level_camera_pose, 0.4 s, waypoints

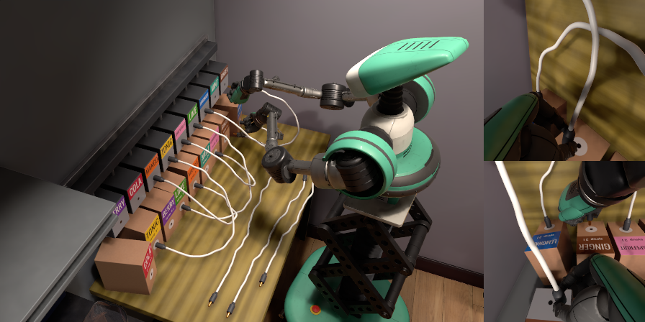R -29 980 1502, -46 13 88, -6 98 -18, 3, tips 15 36 124, 19 61 126, 7 45 63, -10 43 55, -23 42 51. L 0 1173 1436, -81 59 -2, -32 -46 -83, 3, tips 17 -34 124, 17 -60 127, 7 -45 62, -10 -43 56, -22 -42 51. Base. Camera 1264, 0 68 73, 100 0 0
R493745626454513588494598482003t500500500i500500500m500500500r500500500l500500500 L500793609419559498468454417003t500500500i500500500m500500500r500500500l500500500 B500500500

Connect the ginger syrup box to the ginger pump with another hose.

R491745626454513588493598482000t504524490i501474489m500501499r499500500l500501499 L497794610420560498468454417000t501482494i503520492
